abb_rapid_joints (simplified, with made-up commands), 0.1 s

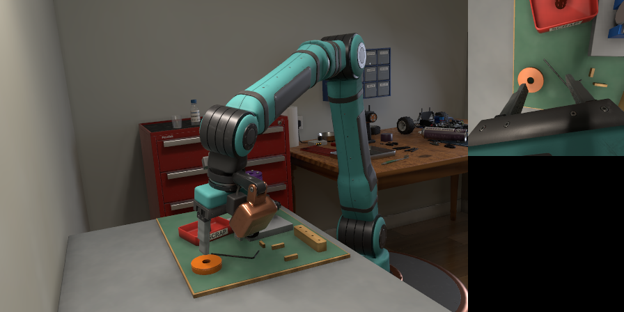R joints -37 10 97 -12 75 -72, 631 367 57, 9 -19 -98, -93 -37 -1, 76. Camera 803 1072 372, -28 -94 -20, -95 30 -8
MoveAbsJ [-36.6,9.8,97.4,-12.1,75.3,-71.8], v10, fine, tool0;
g_MoveTo 76.0;

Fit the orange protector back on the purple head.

MoveAbsJ [-32.1,11.9,93.9,-1.2,74.9,-55.7], v500, fine, tool0;
g_MoveTo 83.4;
